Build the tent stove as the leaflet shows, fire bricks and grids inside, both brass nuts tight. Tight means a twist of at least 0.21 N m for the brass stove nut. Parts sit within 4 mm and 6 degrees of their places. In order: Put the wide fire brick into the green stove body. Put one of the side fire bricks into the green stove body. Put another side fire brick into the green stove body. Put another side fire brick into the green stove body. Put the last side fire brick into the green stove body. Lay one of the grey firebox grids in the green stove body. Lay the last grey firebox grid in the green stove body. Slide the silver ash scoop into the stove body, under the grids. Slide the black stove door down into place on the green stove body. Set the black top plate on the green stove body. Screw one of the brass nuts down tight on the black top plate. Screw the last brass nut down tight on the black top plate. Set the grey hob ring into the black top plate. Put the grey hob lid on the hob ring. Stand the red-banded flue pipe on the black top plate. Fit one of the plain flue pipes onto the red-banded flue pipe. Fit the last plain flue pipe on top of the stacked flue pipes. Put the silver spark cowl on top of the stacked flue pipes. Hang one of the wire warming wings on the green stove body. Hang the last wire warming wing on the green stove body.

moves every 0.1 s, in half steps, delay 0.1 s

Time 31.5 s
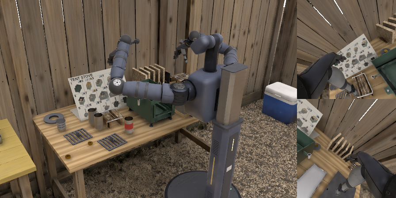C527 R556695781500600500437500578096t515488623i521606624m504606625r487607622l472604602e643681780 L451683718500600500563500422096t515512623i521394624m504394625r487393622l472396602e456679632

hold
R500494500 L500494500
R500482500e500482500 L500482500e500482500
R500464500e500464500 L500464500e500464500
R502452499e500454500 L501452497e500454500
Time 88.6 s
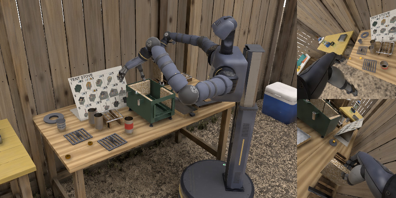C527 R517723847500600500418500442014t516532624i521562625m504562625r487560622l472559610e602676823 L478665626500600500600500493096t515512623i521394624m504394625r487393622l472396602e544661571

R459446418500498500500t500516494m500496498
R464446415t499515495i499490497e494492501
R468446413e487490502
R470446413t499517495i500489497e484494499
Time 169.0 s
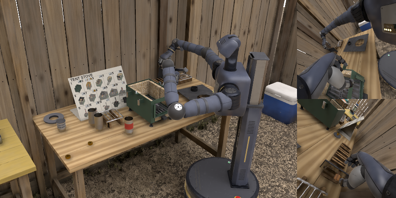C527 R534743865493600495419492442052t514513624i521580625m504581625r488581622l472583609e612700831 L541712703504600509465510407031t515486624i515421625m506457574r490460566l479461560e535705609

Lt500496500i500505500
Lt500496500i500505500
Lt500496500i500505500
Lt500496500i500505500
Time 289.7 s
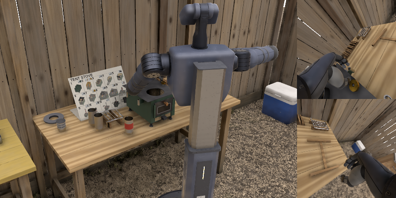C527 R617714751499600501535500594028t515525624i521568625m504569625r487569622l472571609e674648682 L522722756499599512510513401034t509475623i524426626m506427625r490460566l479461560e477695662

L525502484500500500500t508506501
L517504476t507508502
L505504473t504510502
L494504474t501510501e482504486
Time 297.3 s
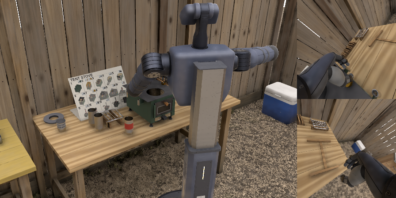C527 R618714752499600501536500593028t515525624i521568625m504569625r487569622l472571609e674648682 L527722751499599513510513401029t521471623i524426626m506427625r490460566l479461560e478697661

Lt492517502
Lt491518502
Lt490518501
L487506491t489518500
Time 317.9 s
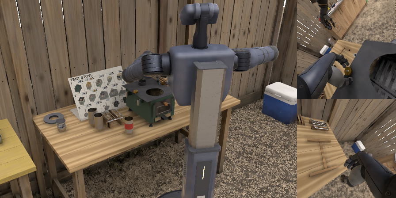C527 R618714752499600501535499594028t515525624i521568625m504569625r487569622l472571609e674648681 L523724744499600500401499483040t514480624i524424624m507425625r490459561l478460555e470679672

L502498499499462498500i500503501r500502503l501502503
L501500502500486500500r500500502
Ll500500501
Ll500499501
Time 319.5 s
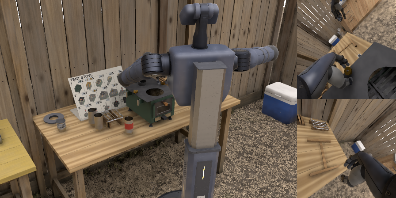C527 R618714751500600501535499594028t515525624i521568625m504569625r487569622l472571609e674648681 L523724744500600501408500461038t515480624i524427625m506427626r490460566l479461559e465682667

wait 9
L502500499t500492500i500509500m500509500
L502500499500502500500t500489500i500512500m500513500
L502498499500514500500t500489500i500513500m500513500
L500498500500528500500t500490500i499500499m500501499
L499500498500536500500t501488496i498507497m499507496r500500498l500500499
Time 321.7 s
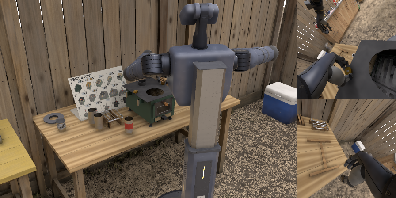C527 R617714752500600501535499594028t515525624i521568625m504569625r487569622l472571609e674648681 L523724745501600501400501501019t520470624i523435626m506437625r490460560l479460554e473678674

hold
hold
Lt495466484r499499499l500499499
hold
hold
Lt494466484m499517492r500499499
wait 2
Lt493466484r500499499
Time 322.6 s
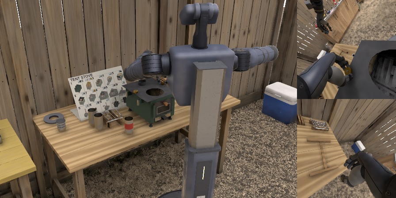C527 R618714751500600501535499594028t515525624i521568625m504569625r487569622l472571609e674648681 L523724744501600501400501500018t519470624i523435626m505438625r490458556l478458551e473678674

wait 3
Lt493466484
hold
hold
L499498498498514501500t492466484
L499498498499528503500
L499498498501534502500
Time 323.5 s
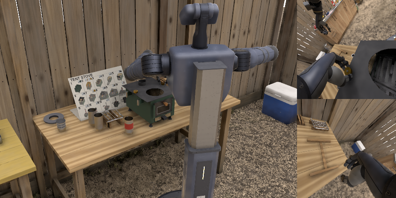C527 R617714751500600501535499594028t515525624i521568625m504569625r487569622l472571609e674648681 L523724744500600500400500506019t518470624i523435626m504437625r490457556l478458551e474677674

L501498497500536500500t491466484
L501498497500528500500
hold
Lt506474489i498522492m501512494
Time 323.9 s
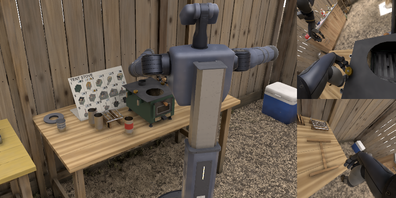C527 R618715752500600501535499594028t515525624i521568625m504569625r487569622l472571609e674648681 L524724745501600501403500526000t501455618i523437625m505444623r490457556l478458551e480673679

Lt515488496i498518493m500513494
R493496499 L483498497t514490497i497516494m499512494
Lt513491497i497514495m499513494
Lt513494499i497514496m499513495
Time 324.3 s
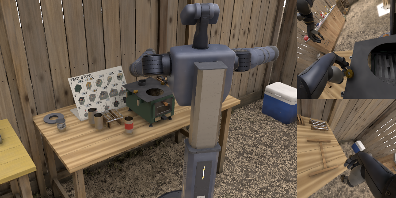C527 R618714751499600501535499594028t515525624i521568625m504569625r487569622l472571609e674648681 L525724744501600501404500527000t504447615i523442624m506443624r490457556l478458551e481673679

L482502500t512498501i498512496m499512495
Lt511502503i498511497m498510496l500500499
Lt511506504i499508497m499508497
R495498498 Lt511509505i499506498m500506497
R496498497 L482506500t511511506i499505498m500505498
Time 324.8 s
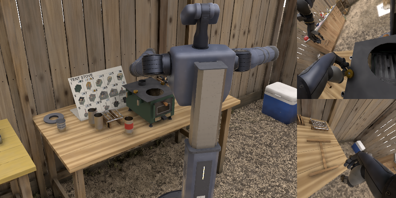C527 R618714752499600501535499594028t515525624i521568625m504569625r487569622l472571609e674648682 L525723744501600501404500528000t505448617i524442626m506443626r490457556l478458551e480673679

Lt510513506m500504498r500500501l501500501
Lt510514507i499504499r500501502l501501502
Lt510515507m499504498r500501503l501501503
L481498498t505516507i499502500m499502499r500501502l501501503
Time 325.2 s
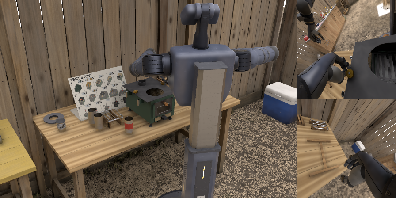C527 R618714751499600501535499594028t515525624i521568625m504569625r487569622l472571609e674648681 L526723744501600501404500528000t505448617i524442626m507442626r490458557l478459551e481673679

L481484498t504522507i500495500m499495500r500502503l501501503
R496498500 L481480498498494501500t504527506i501488499m500487499r500501506l500501503
L488488499500486500500t505523503i501488499m500486499r500501506
L500496500500480500500t506513501i499490499m500489498l500500502
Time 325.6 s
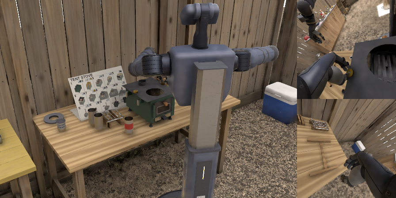C527 R617714751500600501535499594028t515525624i521568625m504569625r487569622l472571609e674648682 L523721744500600501403500526016t509467623i524437626m506436626r490460561l479460555e479672679

L503500501500476500500m500495500r500500502l500500502
R504500498 L503500501500476500500i499498500m500499500e476508487
R502500499 L500498500500478500500r500500501l500500502
L500508500500484500500
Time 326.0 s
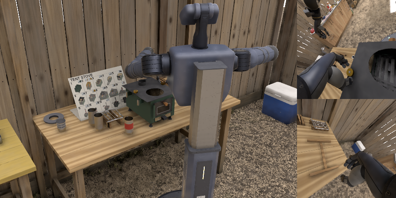C527 R618714751499600501535499594028t515525624i521568625m504569625r487569622l472571609e674648681 L523720744500600501401500510038t515480624i524427625m506426625r490460565l478460558e474675676

R497500499 L497524499
R498500501 L498526501500486500500
L500514500500464500500
L499504498500448500500
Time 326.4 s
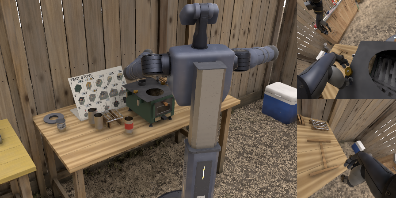C527 R617714751500600501535499594028t515525624i521568625m504569625r487569622l472571609e674648681 L523724744500600500400500499038t515480624i524426625m506426625r490460566l478460559e472677674

L499498498502442499500
L499498498502442499500
L500500500499444498500
L503500501499456498500
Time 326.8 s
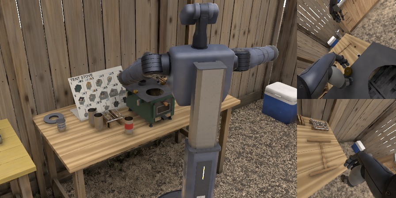C527 R617714751500600501535499594028t515525624i521568625m504569625r487569622l472571609e674648681 L523724744499600501409500460038t515480624i524426625m506426625r490460566l478460559e465682667

L503500501500478500500
hold
hold
hold
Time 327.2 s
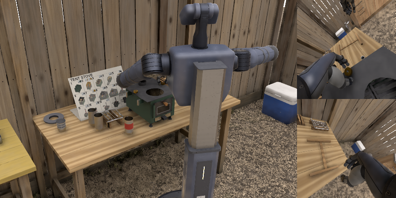C527 R617714751500600501535499594028t515525624i521568625m504569625r487569622l472571609e674648681 L523724744500600500418500442038t515480624i524426625m506426625r490460566l478460559e463684664

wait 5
Lt500493500i500507500m500507500
Lt500488500i500512500m500511500
Lt500489500i500512500m500512500
Lt500490500i500508500m500510500
Lt501495499i499503499m500502499
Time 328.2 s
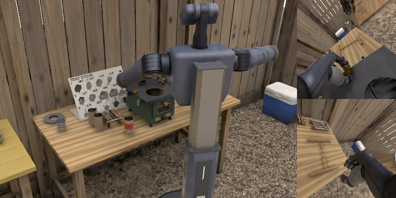C527 R617714751500600501535499594028t515525624i521568625m504569625r487569622l472571609e674648681 L523724744500600500418500442023t515473625i524435626m506435626r490460566l478460559e463684664

Lt502480493i498510496m500507495r500500498l501500498
Lt504467485i497516493m499513492r500500497
Lt504463483i497519493m499516492l501500497
L500498500500506500500i497520492m499517492r500500497
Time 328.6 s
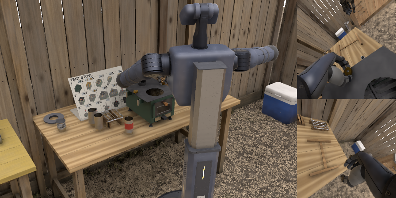C527 R617714751500600501535499594028t515525624i521568625m504569625r487569622l472571609e674648681 L523724744500600500418500442020t515471624i524436625m506436625r490460564l479460558e463684664

L500498500502520499500r500500497l500500498
L500498500502532499500r500500497l500500498
L502498499500536500500m500517493r500500497l500500498
L502498499498538501500
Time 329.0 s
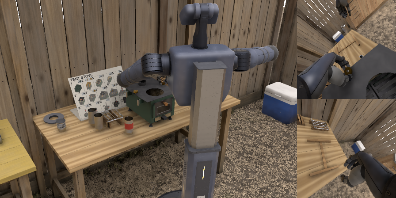C527 R617714751500600501535499594028t515525624i521568625m504569625r487569622l472571609e674648681 L523724744500600501412501453019t518470624i525435625m505437624r490460561l479460555e464683665

L501498497500538500500t499464484i496522492m500515493r500499497l500499498
L502498495500538500500
L502498495500538500500t494464484m500513494l500499498
L501498493500532500500r499499499
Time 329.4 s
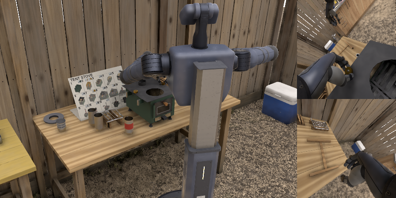C527 R618714752500600501535499594028t515525624i521568625m504569625r487569622l472571609e674648682 L523724745500600501402500478019t522470624i523434626m505439624r491459558l479459552e468680670

hold
L502498490498506501500
Lt495465484i498525491r500499499l500499499
hold
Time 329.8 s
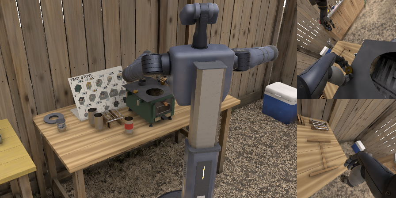C527 R618715752500600501535499594028t515525624i521568625m504569625r487569622l472571609e674648682 L523724745500600501400500491018t520470624i523433626m505440624r490459557l478459551e471679672

hold
Lt494465484m500511495r500499499
hold
hold
hold
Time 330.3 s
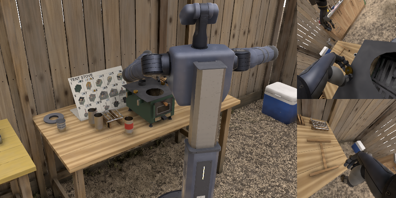C527 R617714752500600501535499594028t515525624i521568625m504569625r487569622l472571609e674648682 L523724745500600501400500491018t517470624i525434626m505440625r490457556l478458550e471679672

hold
Lt495466484i496524491m501512494
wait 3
R501476497 L503500492500488500500t497477491i495515495m500508496
R501456497 L503500492500476500500t499494498i499503499m500502499
R500450496500500500500 L503498492500470500500t500501500i500499500m500499500e476508483
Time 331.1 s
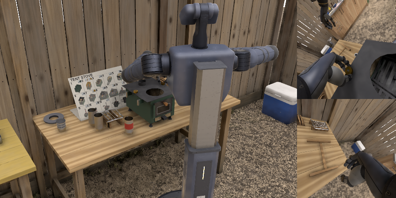C527 R618711752500600501535499594028t515525624i521568625m504569625r487569622l472571609e674648681 L523724745500600501401500485018t516470624i526435626m505440625r490457556l478458550e470679672

R501458497 L502498495498470501500t501502500i501497500m500498500
R502474499 L502500495498482501500t502503500i500496500m500497500
L500496496t501504500i500495500m500495500r500500501l500500501
L501480497500498500500t500508500i498493500m501489500r500501504l500502504
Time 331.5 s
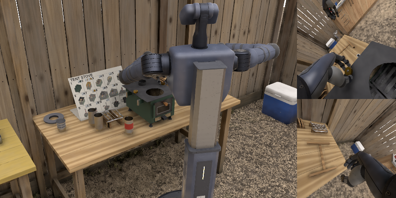C527 R618704751500600501535500594028t515525624i521568625m504569625r487569622l472571609e675645681 L523724744500600501405500469025t517474624i527431626m504435625r490457556l478458550e466681669

R500500500 L499460498t499506500i498496499m502489499r500503505l501503504
L499442498t499503500i498498499m502494500r500502506l500501503
L499432498m501500500r500500504l500500502
L500440500i499500500r500500504l500500502
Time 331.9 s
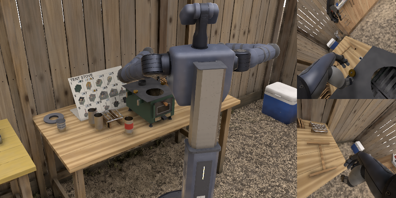C527 R618704751500600501535500594028t515525624i521568625m504569625r487569622l472571609e675645681 L523714744500600501405500468039t516480624i525426625m506425625r490460562l478460555e465678669

L500458500r500500502
L500476500i499501500r500500502l501500502
Lr500500502
Ll500500502
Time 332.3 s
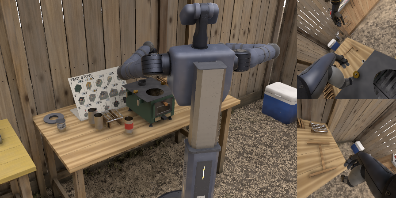C527 R618704751500600501535500594028t515525624i521568625m504569625r487569622l472571609e675645681 L523706744500600501405500468038t516480624i524426625m506427625r490460565l479460557e464674671

hold
hold
Ll501500501 B500500504
B500500511
B500500519
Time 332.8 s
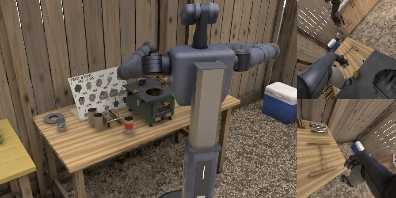C527 R617704752499600501534500594028t515525624i521568625m504569625r487569622l472571609e675645681 L522707744500600501405500468038t516480624i524427625m506427625r490460566l479460559e464674671

B500500527
R496498500 L496500500 B500500535
B500500542
L497500499 B500500548
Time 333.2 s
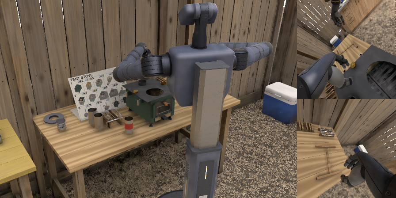C527 R603704756499600501526500597028t515525624i521568625m504569625r487569622l472571609e668645690 L510707740500600501409500460038t516480624i524427625m506427625r490460566l479460559e458674663

R498500501 B500500554
L499500498 B500500560
R497500499 B500500565
B500500570
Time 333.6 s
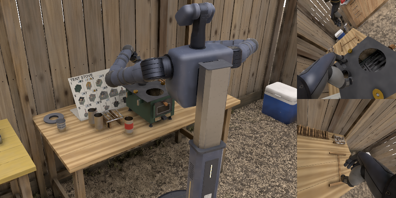C527 R576704761499600501509500600028t515525624i521568625m504569625r487569622l472571609e652645706 L487707729499600500417500445038t516480624i524427625m506427625r490460566l479460559e449674646

B500500574
L499500498 B500500577
B500500580
L499498498 B500500582
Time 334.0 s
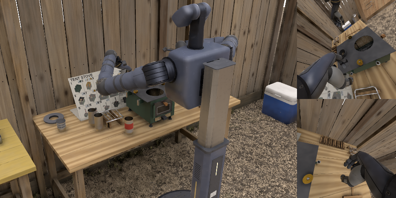C527 R539704760499600500487500599028t515525624i521568625m504569625r487569622l472571609e626645723 L459707709499600500431500427038t516480624i524427625m506427625r490460566l479460559e442674620

B500500584
B500500584
R499498498 B500500584
B500500583
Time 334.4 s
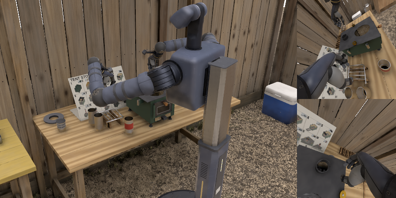C527 R499704749499600500463500593028t515525624i521568625m504569625r487569622l472571609e594645735 L435707680499600500451500413038t516480624i524427625m506427625r490460566l479460559e440674590

B500500582
B500500579
B500500576
B500500572
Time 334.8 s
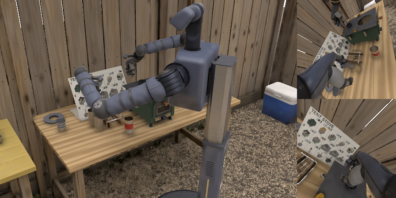C527 R465704730499600500441500581028t515525624i521568625m504569625r487569622l472571609e559645739 L419707647499600500474500403038t516480624i524427625m506427625r490460566l479460559e446674560

R503500501 B500500567
B500500562
B500500557
L501500502 B500500551
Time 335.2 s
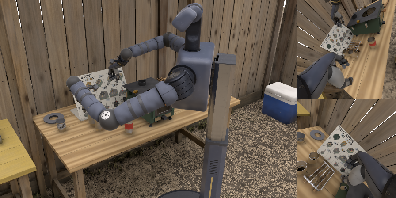C527 R441704708499600500426500568028t515525624i521568625m504569625r487569622l472571609e531645736 L412707618499600500494500400038t516480624i524427625m506427625r490460566l479460559e457674538

B500500544
L501500502 B500500537
R502500504 B500500530
B500500523
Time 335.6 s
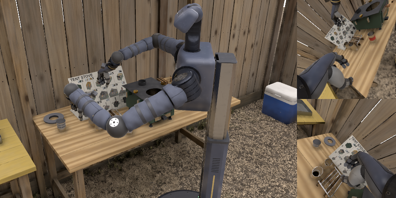C527 R428704692499600500418500558028t515525624i521568625m504569625r487569622l472571609e512645730 L411707599499600500506500400038t516480624i524427625m506427625r490460566l479460559e466674524

B500500515
R503500501 L502500504 B500500508
B504500505
B513500511
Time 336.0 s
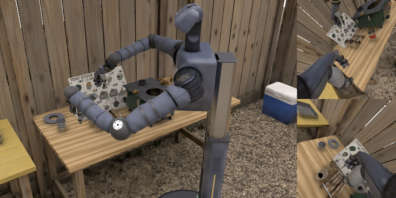C527 R425704687499600500416499554028t515525624i521568625m504569625r487569622l472571609e506645728 L412707593499600500510500401038t516480624i524427625m506427625r490460566l479460559e470674519

B525501521
L491504495 B537501532
R488504494 B547502539
B554502546
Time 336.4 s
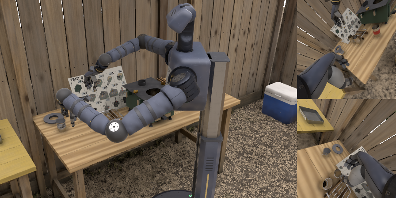C527 R407704677499600499412499548028t515525624i521568625m504569625r487569622l472571609e489645725 L401706583499600500518500402038t516480624i524427625m506427625r490460566l479460559e465674514

B560503551
R499498498 B563503553
B564503554
B563503553
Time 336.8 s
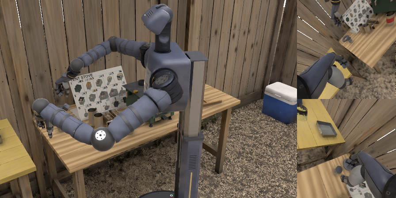C527 R370704651499600499406500534028t515525624i521568625m504569625r487569622l472571609e445645712 L379706557499600500533500406038t516480624i524427625m506427625r490460566l479460559e454674500

L501500497 B559503551
B553503545
B545502537
R508496503 B535502528
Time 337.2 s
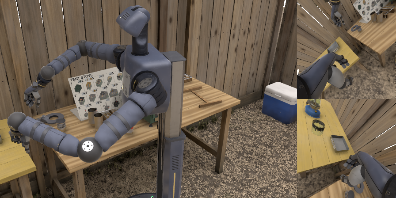C527 R339704621500600500402500519028t515525624i521568625m504569625r487569622l472571609e403645692 L362707529500600500547500411038t516480624i524427625m506427625r490460566l479460559e445674485

L504496505 B523501519
R505498506 B511501509
L505496506
L505496506
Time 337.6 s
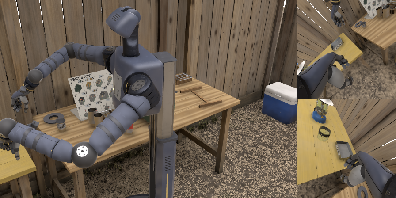C527 R329705611500600500401500515028t515525624i521568625m504569625r487569622l472571609e387645682 L356707520500600500551500414038t516480624i524427625m506427625r490460566l479460559e441674478

hold
hold
hold
L499500498
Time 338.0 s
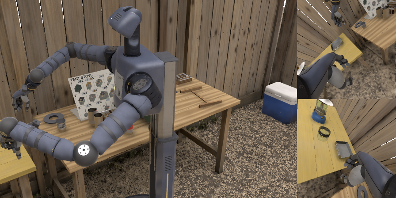C527 R330704612499600499401499515028t515525624i521568625m504569625r487569622l472571609e388645682 L357707521499600500551500414038t516480624i524427625m506427625r490460566l479460559e441674478

hold
hold
hold
R492512517500502500500t500497500i500502500m500502500r500503500l500502500 B500500500
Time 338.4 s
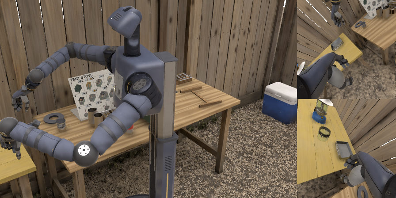C527 R330704611499600499401499515028t515525624i521568625m504569625r487569622l472571609e387645682 L357706521499600500551500414038t516480624i524427625m506427625r490460566l479460559e441674478

R484526536500506500500t500490500i500510500m500510500r500510500l500510500
R479538559500510500500
R474546572501512502500
R472552582501514502500
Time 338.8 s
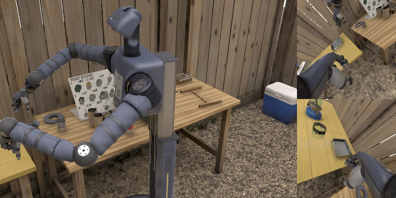C527 R326710620499600500402499520045t515517624i521577625m504577625r487578622l472580609e390647685 L357707520499600500551500414038t516480624i524427625m506427625r490460566l479460559e441674478

R474554585501514502500
R476554589501514502500
R478554590501514502500e521504521
R483554590501514502500e517502516
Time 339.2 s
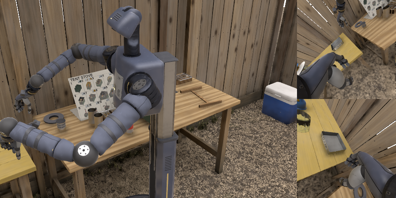C527 R321722639498600500405498530048t515516624i521578625m504578625r487579622l473581609e395649690 L357707521499600500551500414038t516480624i524427625m506427625r490460566l479460559e441674478

R487552590501514502500
R493554592500514500500
R495554593500514500500
R497552592501514502500
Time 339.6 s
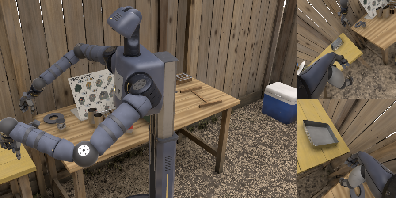C527 R318734659498600501408498540048t515516624i521578625m504578625r487579622l472581609e398650694 L357707521499600500551500414038t516480624i524427625m506427625r490460566l479460559e441674478

R500550593501514502500
R504550593501514502500
R509550593503514501500
R512550592503512501500e505508502
